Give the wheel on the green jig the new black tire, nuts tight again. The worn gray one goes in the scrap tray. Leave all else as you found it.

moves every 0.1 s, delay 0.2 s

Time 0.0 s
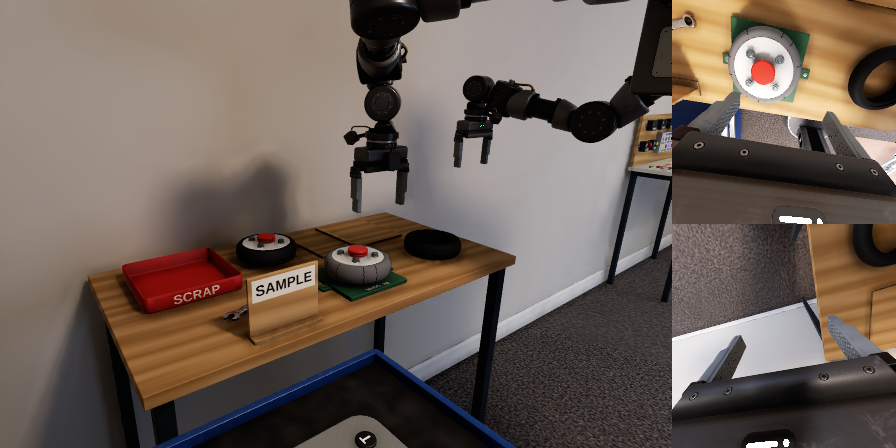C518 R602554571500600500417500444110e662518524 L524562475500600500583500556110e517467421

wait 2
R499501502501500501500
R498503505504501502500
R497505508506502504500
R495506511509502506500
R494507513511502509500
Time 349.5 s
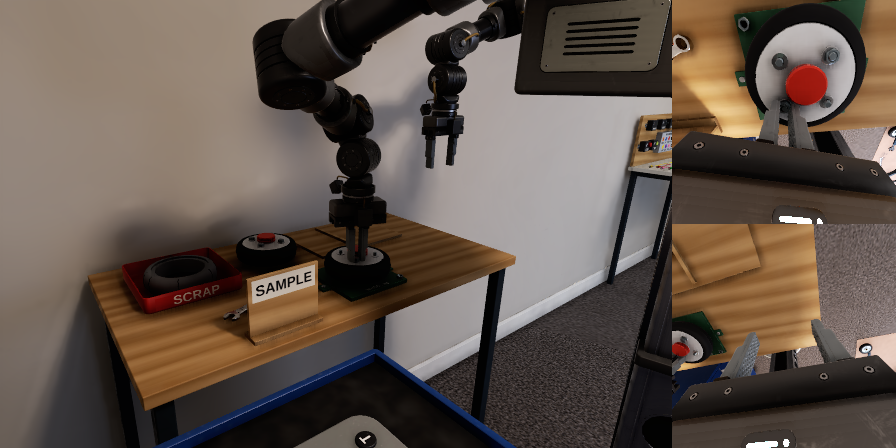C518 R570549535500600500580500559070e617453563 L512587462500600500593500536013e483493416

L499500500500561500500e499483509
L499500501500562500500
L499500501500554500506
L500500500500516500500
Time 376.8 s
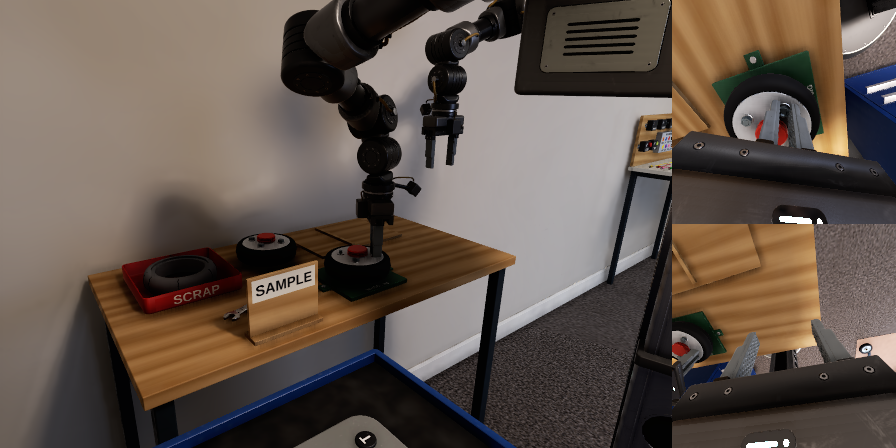C518 R570549535500600500580500559070e617453563 L523588471500600500499500400013e492487430

L500499500501516500500
L500499500500473500500
L501500500500445500500
L500501501500439500500
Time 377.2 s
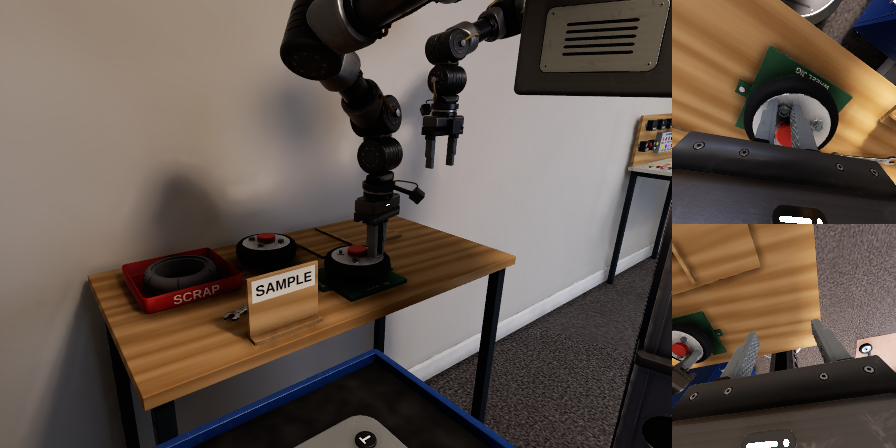C518 R570549535500600500580500559070e617453563 L523587471500600500440500420019e492481433

L499501501500438500500
L499500501500446500491e500514493
L500500500500485500500
L501500500500527500500
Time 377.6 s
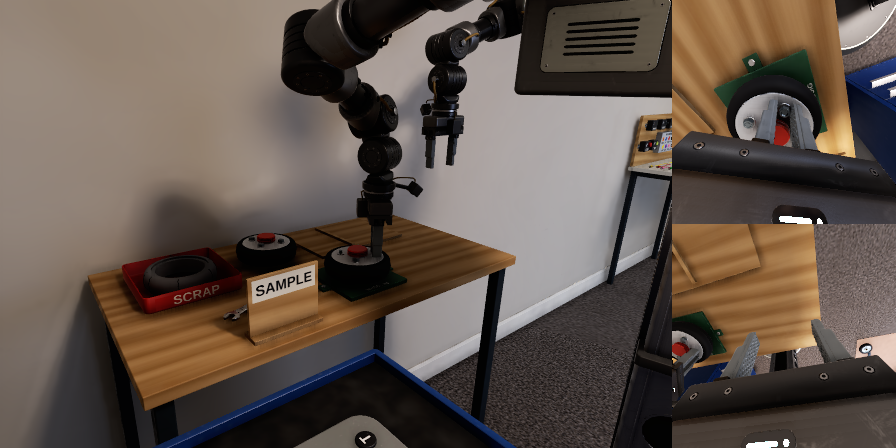C518 R570549535500600500580500559070e617453563 L523588471500600500513500401019e492488429

L501500499500555500500
L500500499500561500500e501481510
L500500499500562500500
L500500499500558500500
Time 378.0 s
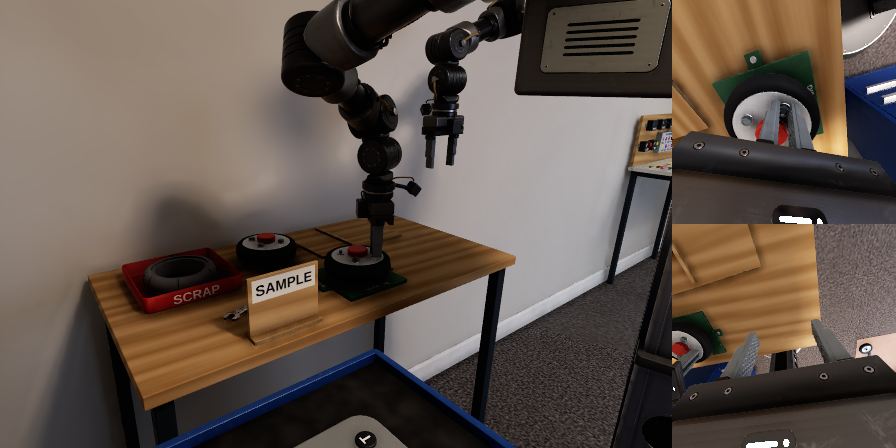C518 R570549535500600500580500559070e617453563 L523588471500600500500500400013e492487430

L500499499500539500500
L500499499500517500500
hold
hold
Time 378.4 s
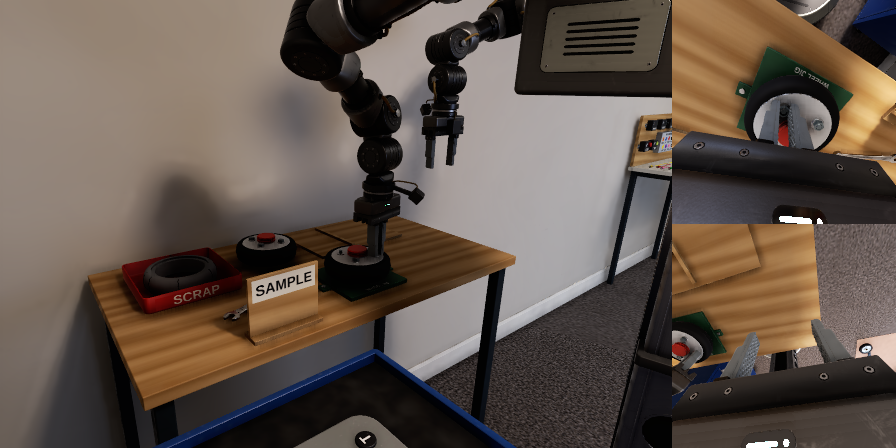C518 R570549535500600500580500559070e617453563 L523588471500600500436500423013e492481433

hold
hold
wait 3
L501498500500477500506
L501498500500454500500e497512492
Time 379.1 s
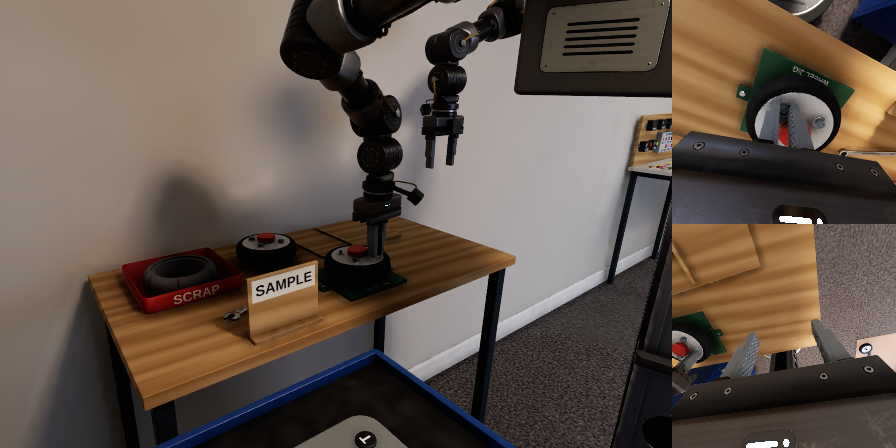C518 R570549535500600500580500559070e617453563 L523588471500600500431500428013e492481433

L501499501500440500500
L501499501501439500500
L501499501501438500500e499515491
L500499501500445500497
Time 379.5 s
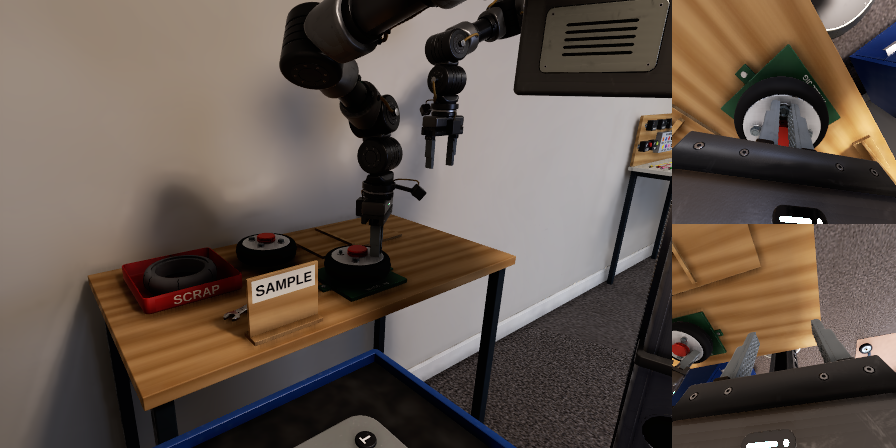C518 R570549535500600500580500559070e617453563 L523588471500600500481500402013e492485431

L500499500500483500500
L500500499500527500500
L500500499500555500500
L500500499499562500500
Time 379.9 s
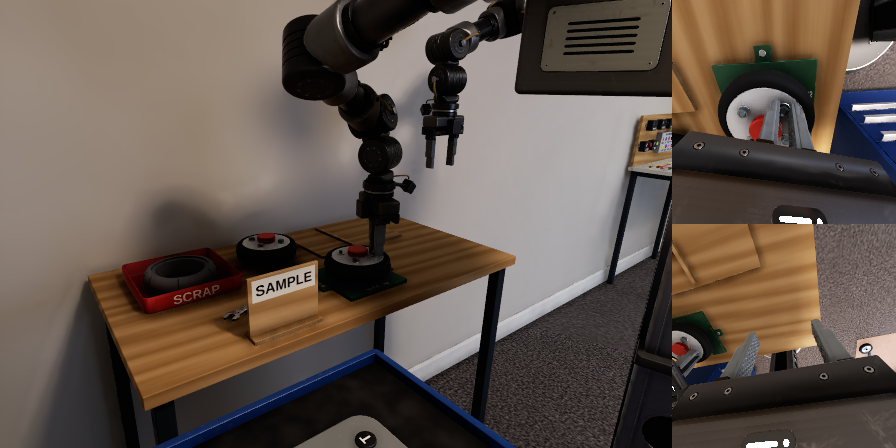C518 R570549535500600500580500559070e617453563 L523587471500600500534500406013e492489428

L500500499500561500500e502481511
L500500499500553500510
L500500499500516500506
L500500500500473500500
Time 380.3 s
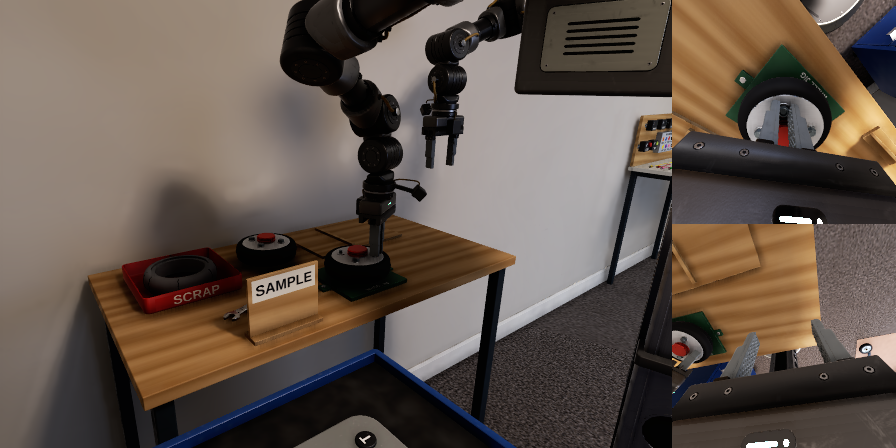C518 R570549535500600500580500559070e617453563 L523587471500600500451500413013e492484432

L500500501500445500500
L499500501500439500500e498516491
L500500501500439500500
L500500501500446500491
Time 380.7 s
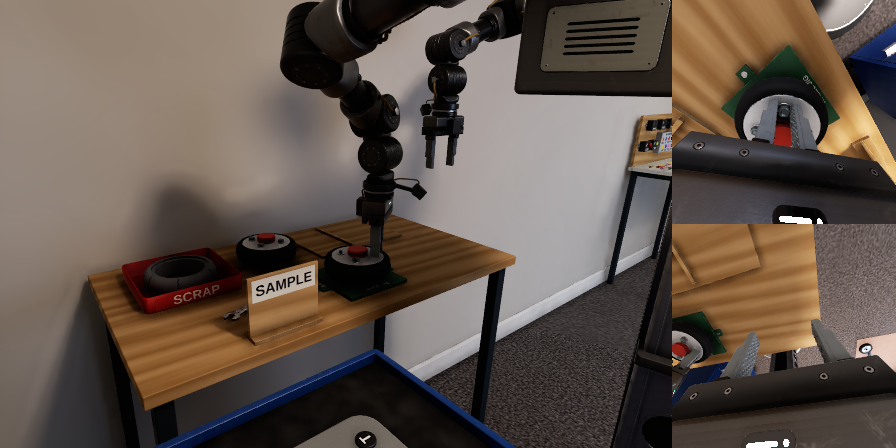C518 R570549535500600500580500559070e617453563 L523587471500600500482500402019e492485431

L501500500500483500500
L500500499500527500500
L500500499500555500500e500483508
L500500499500562500500
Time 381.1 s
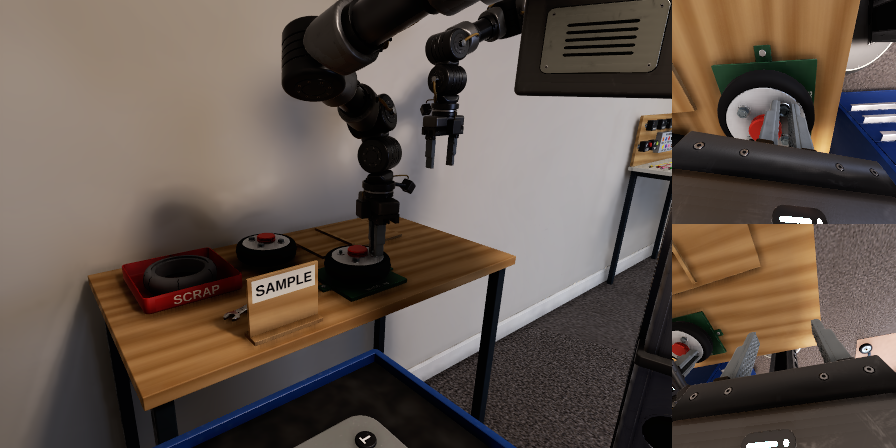C518 R570549535500600500580500559070e617453563 L523587471500600500534500406013e491490428

L500500499500561500500
L500500499500555500506
L500500500501517500500
L500500501501473500500e498505496
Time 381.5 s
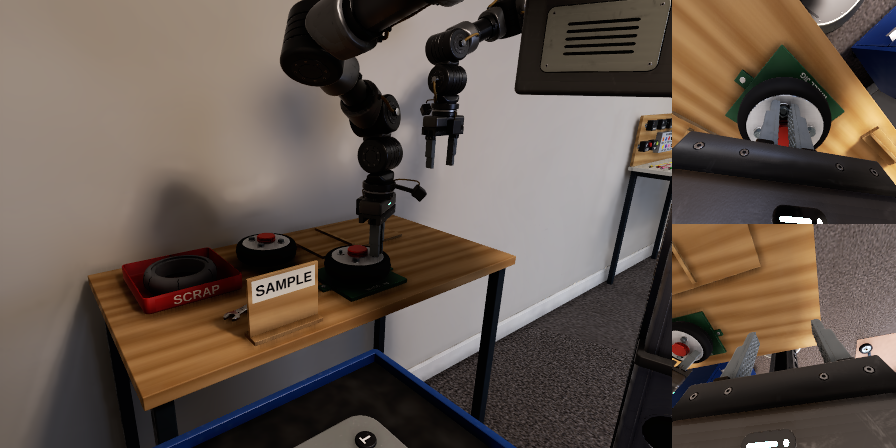C518 R570549535500600500580500559070e617453563 L523587471500600500451500413013e492484432

L500500501500444500500
L500499501500438500500
L500500501500438500500
L500500501500446500491
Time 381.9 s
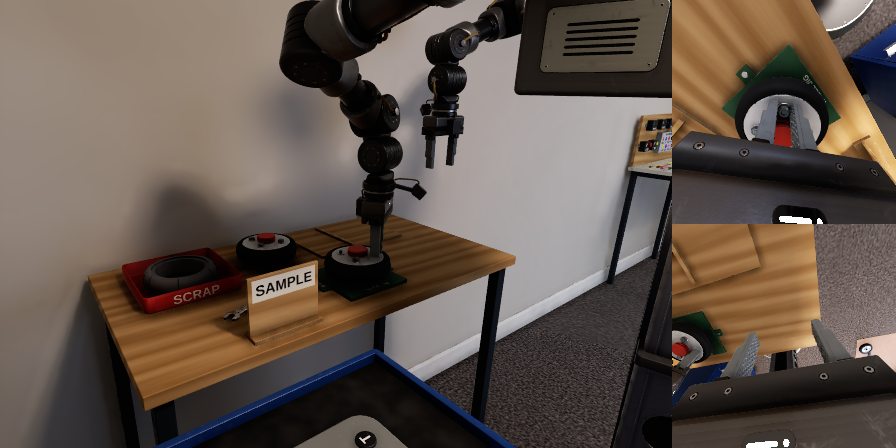C518 R570549535500600500580500559070e617453563 L523587471500600500482500402019e492484431

L500500500500484500500
L500500499500527500500e500490505
L500500499500555500500
L500500499500562500500
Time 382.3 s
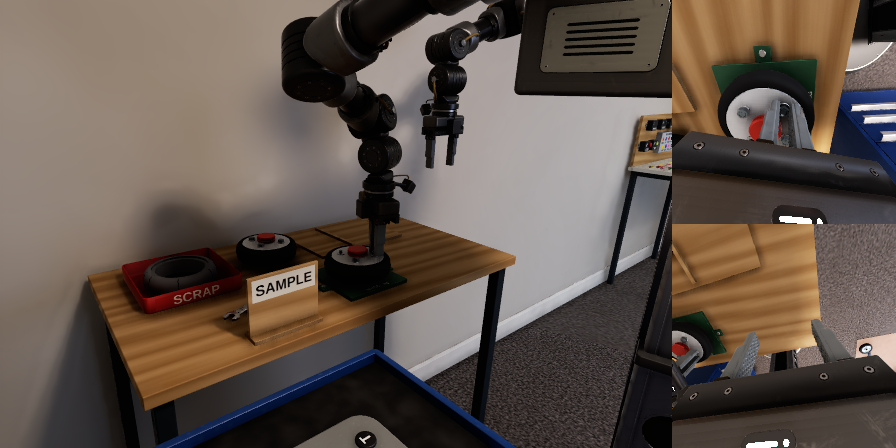C518 R570549535500600500580500559070e617453563 L523587471500600500534500406013e491490428

L500500499500562500500
L499500499500554500510
L500500500500516500506
L500500501501473500500e499506497
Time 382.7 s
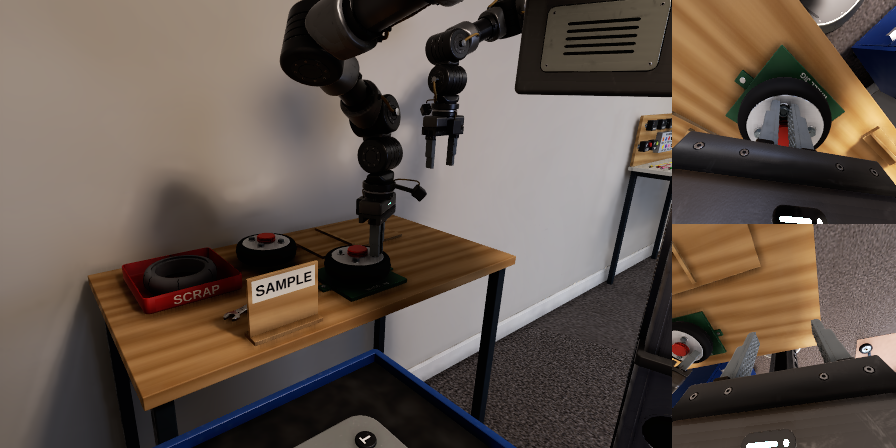C518 R570549535500600500580500559070e617453563 L523587471500600500460500409013e492484432

L501500500501445500500
L499499500500439500500
L500500500500438500500
L499500501500445500491
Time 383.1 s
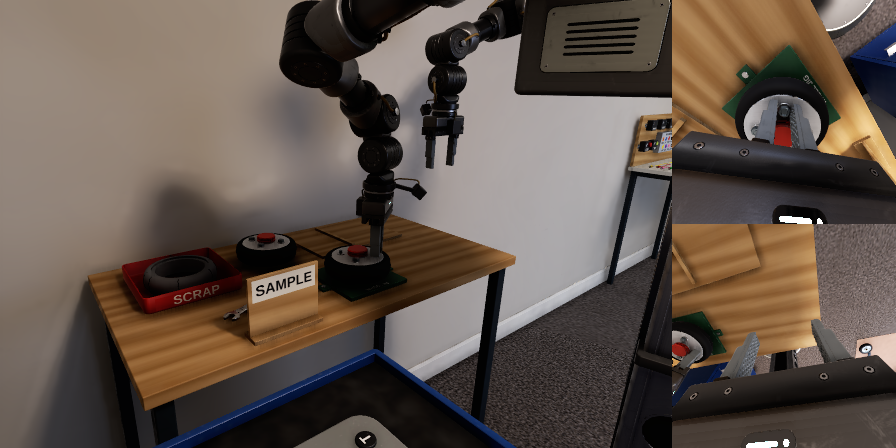C518 R570549535500600500580500559070e617453563 L523587471500600500471500404019e492484431

L500501500500484500500
L501500500500527500500e501491506
L501500499500555500500
L501500499500561500500
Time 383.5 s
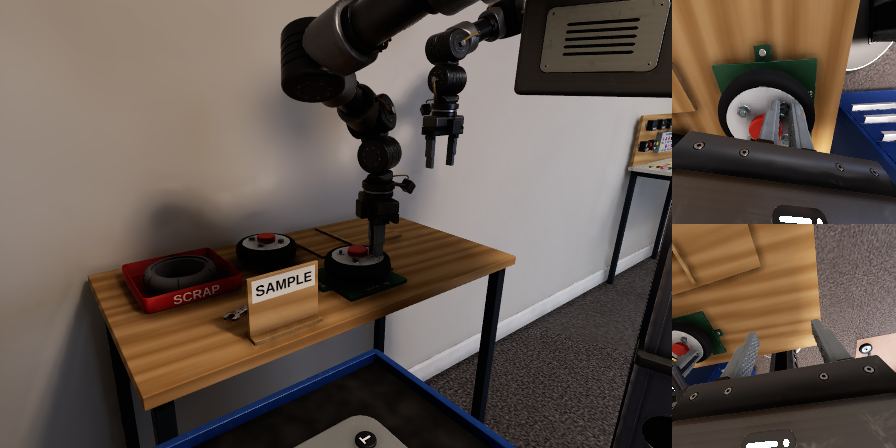C518 R570549535500600500580500559070e617453563 L523587471500600500534500406013e491490428

L500500499500561500500
L499500499500558500500e503482511
L500500499500539500500
L500500500500518500500
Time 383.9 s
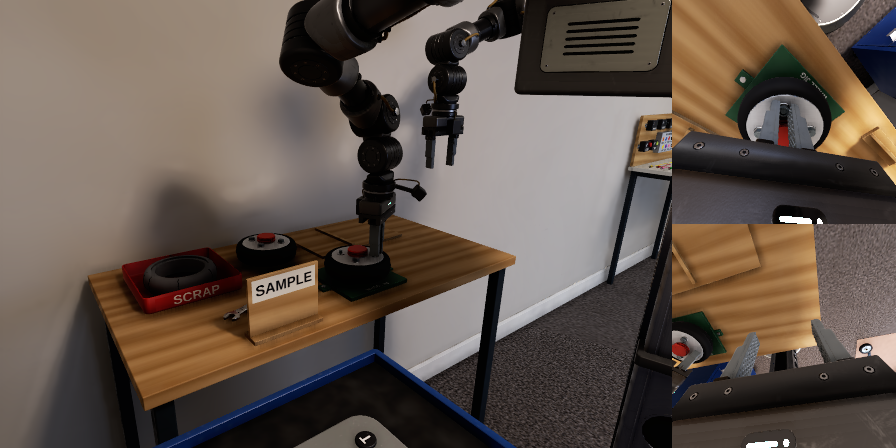C518 R570549535500600500580500559070e617453563 L523587471500600500451500413013e492484431

hold
hold
hold
L500500500500477500506
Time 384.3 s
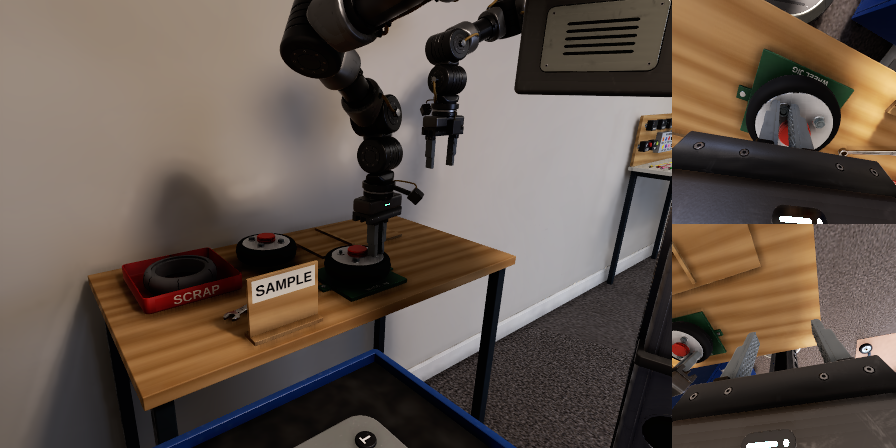C518 R570549535500600500580500559070e616453563 L523587471500600500431500428013e492480434

L501500501500454500500
L501500501501440500500
L500500501501439500500e498516491
L499500500500438500500
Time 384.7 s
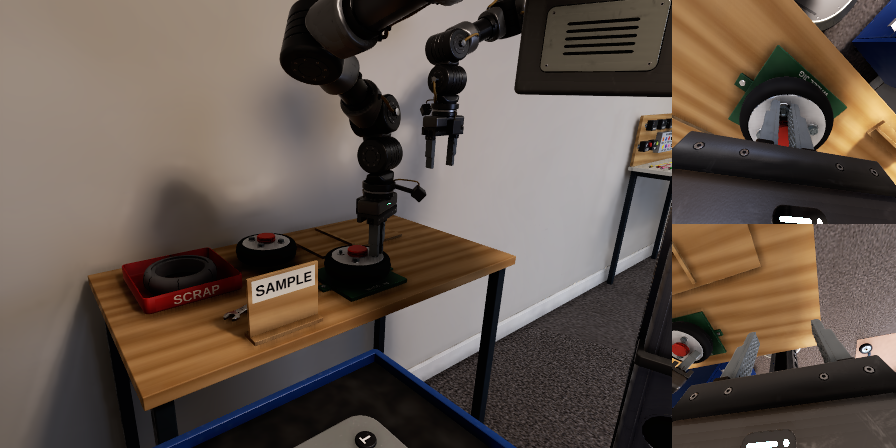C518 R570549535500600500580500559070e617453563 L524587471500600500462500407018e492483432

L499500501500445500491
L500500500500484500500
L501500500500527500500
L501500499500555500500
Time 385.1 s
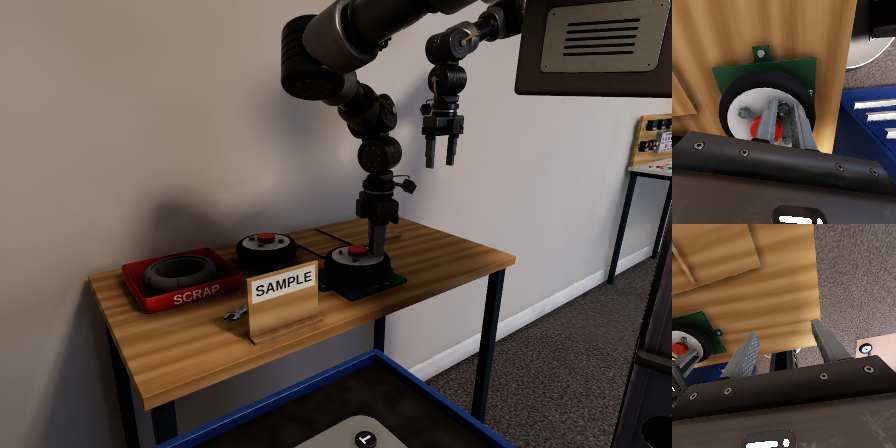C518 R570549535500600500580500559070e617453563 L523587471500600500536500407016e491489428

L501500499500562500500e502481512
L500500499500562500500
L500500499500555500510
L500500499500516500506
